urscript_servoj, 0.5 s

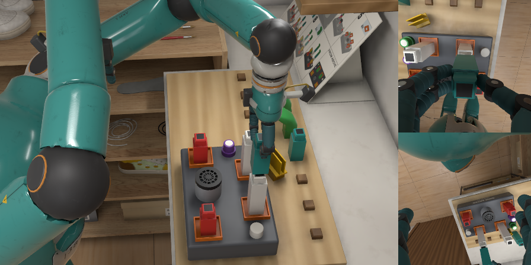R joints 153 37 -58 95 139 -106 18, 216 44 400, 0 0 -100, 0 100 0, 126, tips 0 -75 146, 12 74 147, -12 74 147. L joints 132 54 -80 81 -65 102 -19, 508 111 277, 0 1 -100, 21 -98 -1, 26, tips 0 22 145, 12 -21 146, -12 -21 146. Torso joints 430. Base. Camera 495 -622 1030, -10 70 -71, 99 14 0
servoj([2.6767, 0.6452, -1.0200, 1.6515, 2.4313, -1.8505, 0.3099]) # right
rq_move(0) # right
set_thumb([0.000, -0.075, 0.146]) # right
set_index([0.012, 0.074, 0.147]) # right
set_middle([-0.012, 0.074, 0.147]) # right
servoj([2.3087, 0.9484, -1.3973, 1.4197, -1.1312, 1.7870, -0.3389]) # left
rq_move(202) # left
set_thumb([0.000, 0.022, 0.145]) # left
set_index([0.012, -0.021, 0.146]) # left
set_middle([-0.012, -0.021, 0.146]) # left
set_torso([0.430])
set_base([0.000, 0.000, 0.0000])

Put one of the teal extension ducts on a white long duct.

servoj([2.2944, 0.9520, -1.3984, 1.4338, -1.1378, 1.7730, -0.3365]) # left
rq_move(232) # left
set_thumb([0.000, 0.001, 0.137]) # left
set_index([0.012, -0.005, 0.141]) # left
set_middle([-0.012, -0.006, 0.141]) # left
